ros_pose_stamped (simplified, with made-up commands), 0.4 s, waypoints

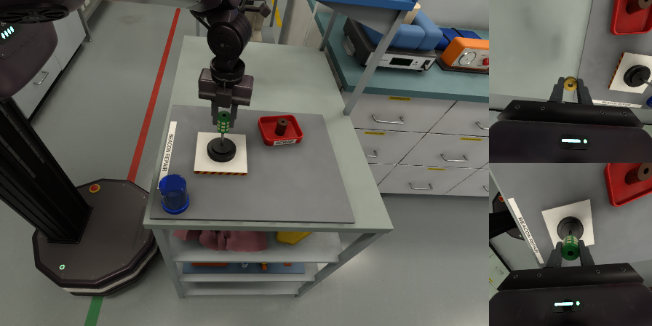R 529 -30 991, 0 0 -100, 100 -10 0, 30. L 527 202 1006, 0 0 -100, 9 -100 0, 24. Base. Camera 530 -503 1436, 9 61 -79, 99 0 11
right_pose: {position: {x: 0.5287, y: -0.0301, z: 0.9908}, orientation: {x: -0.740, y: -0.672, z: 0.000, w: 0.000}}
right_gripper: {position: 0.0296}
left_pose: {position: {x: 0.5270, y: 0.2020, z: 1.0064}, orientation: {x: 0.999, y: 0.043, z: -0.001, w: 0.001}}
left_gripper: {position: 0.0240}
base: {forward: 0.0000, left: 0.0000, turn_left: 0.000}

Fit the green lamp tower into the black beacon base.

right_pose: {position: {x: 0.5280, y: -0.0300, z: 0.9851}, orientation: {x: -0.740, y: -0.672, z: 0.000, w: 0.000}}
right_gripper: {position: 0.0241}
left_pose: {position: {x: 0.5270, y: 0.2019, z: 1.0065}, orientation: {x: 0.999, y: 0.043, z: -0.001, w: 0.002}}
left_gripper: {position: 0.0130}
base: {forward: 0.0000, left: 0.0001, turn_left: 0.000}
